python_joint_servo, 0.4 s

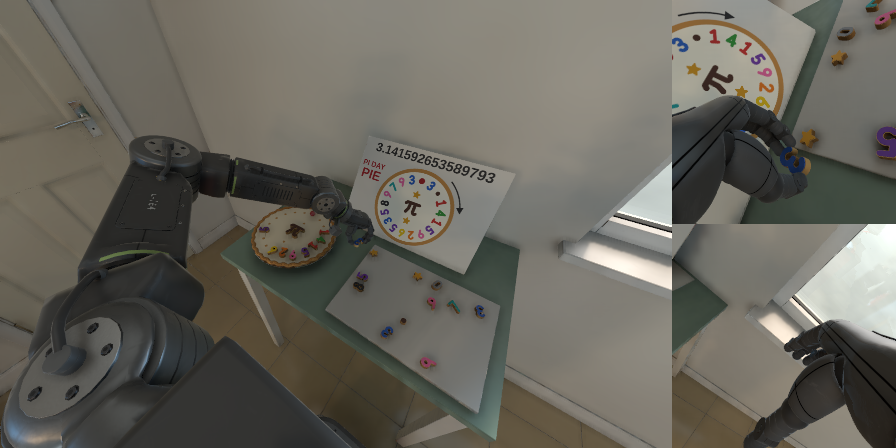R joints 140 67 -126 109 87 -66 41, 521 -318 328, 0 0 -100, 100 0 0, 81, tips 13 -10 103, 18 89 104, 3 90 105, -11 90 102, -24 88 86. L joints 99 61 -122 102 87 -28 3, 534 251 82, 1 1 -100, -78 62 0, 26, tips 13 -20 104, 20 -58 105, 5 -58 105, -8 -34 50, -18 -34 46. Torso joints 711. Base. Camera 121 47 586, 59 41 -69, 57 -82 0
right.servo_j([2.450, 1.165, -2.201, 1.901, 1.522, -1.149, 0.718])
right.gripper.move(0.081)
right.move_thumb(0.013, -0.010, 0.103)
right.move_index(0.018, 0.089, 0.104)
right.move_middle(0.003, 0.090, 0.105)
right.move_ring(-0.011, 0.090, 0.102)
right.move_little(-0.024, 0.088, 0.086)
left.servo_j([1.720, 1.069, -2.125, 1.778, 1.510, -0.491, 0.048])
left.gripper.move(0.026)
left.move_thumb(0.013, -0.020, 0.104)
left.move_index(0.020, -0.058, 0.105)
left.move_middle(0.005, -0.058, 0.105)
left.move_ring(-0.008, -0.034, 0.050)
left.move_little(-0.018, -0.034, 0.046)
torso.move(0.711)
base.move(0.000, 0.000, 0.000)

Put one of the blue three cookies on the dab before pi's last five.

right.servo_j([2.450, 1.163, -2.201, 1.899, 1.523, -1.149, 0.717])
left.servo_j([1.649, 1.380, -1.997, 1.712, 1.998, -0.690, -0.780])
left.gripper.move(0.011)
left.move_thumb(0.013, -0.024, 0.104)
left.move_index(0.020, -0.056, 0.105)
left.move_middle(0.005, -0.055, 0.104)
left.move_ring(-0.008, -0.035, 0.050)
left.move_little(-0.018, -0.034, 0.045)
